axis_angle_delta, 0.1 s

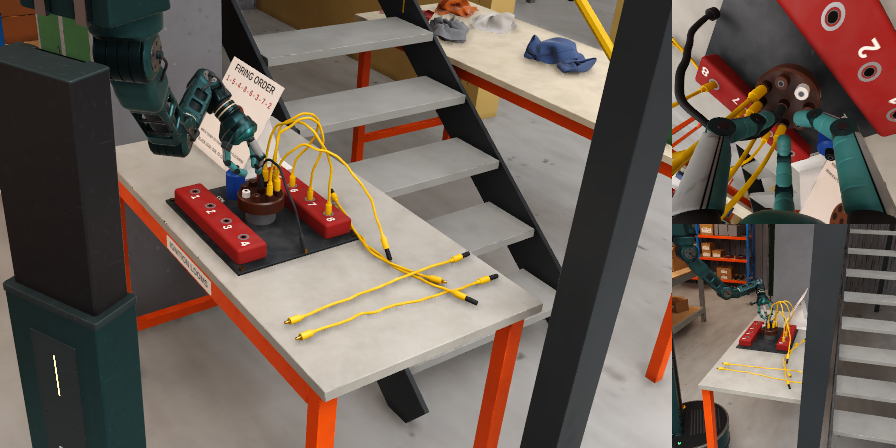R 566 60 1019, 22 -24 -95, 21 96 -19, 28, tips 0 -22 152, 19 11 152, -19 11 153. Base. Camera -1004 -1016 1952, 77 40 -50, 49 -87 6

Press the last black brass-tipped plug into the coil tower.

position: 0.0 0.1 0.1; rotation: -0.54 0.70 -0.46 0.1; thumb: 0.0 0.0 0.0; index: 0.0 0.0 0.0; middle: 0.0 0.0 0.0
base: 0.0 0.0 0.0
